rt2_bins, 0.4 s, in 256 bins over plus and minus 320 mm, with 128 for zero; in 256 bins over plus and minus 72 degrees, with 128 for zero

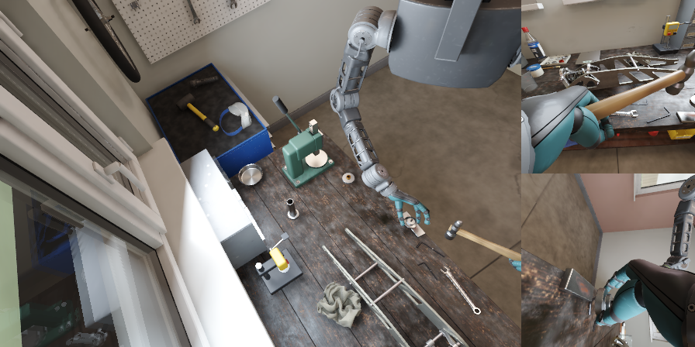R 406 63 67, 67 36 -65, -42 91 8, 53, tips 15 26 128, 23 82 128, 4 106 125, -13 107 122. L 459 362 152, -20 -37 -90, -95 30 9, 0, tips 11 -58 112, 20 -39 109, 5 -39 70, -8 -35 61. Base. Camera 964 -40 1243, -40 -39 -83, -43 88 -20

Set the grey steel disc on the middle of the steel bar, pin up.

0 128 128 128 128 128 128 152 128 128 128 128 128 128 128 128 128 128 128 128 128 128 128 128 128 128 255 128 128 128 128 128 128 128 128 128 128 128 128 124 123 136
